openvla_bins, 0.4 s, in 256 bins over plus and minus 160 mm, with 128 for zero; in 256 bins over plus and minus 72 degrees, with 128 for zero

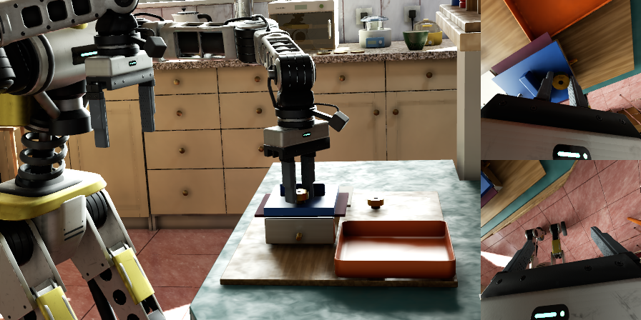R -178 -44 1247, 6 97 22, -47 23 -85, 110. L 102 58 1379, 6 97 22, -78 18 -60, 29. Base. Camera 469, -6 -97 -22

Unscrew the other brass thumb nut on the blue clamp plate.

128 128 128 128 128 128 255 128 128 128 123 46 109 0 128 128 128
